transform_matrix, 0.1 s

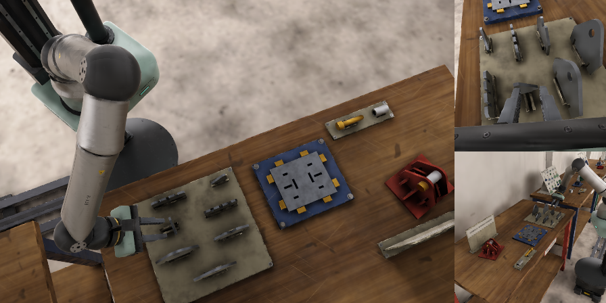R 475 -161 81, 44 55 -71, 79 -62 0, 28. Camera 693 -165 1045, -21 27 -94, 77 63 0
matrix: 0.437 0.785 0.438 0.475 0.556 -0.619 0.555 -0.161 0.707 0.001 -0.707 0.081; gripper: 0.028

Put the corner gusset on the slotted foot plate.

matrix: 0.479 0.734 0.481 0.476 0.520 -0.679 0.519 -0.161 0.707 0.001 -0.707 0.086
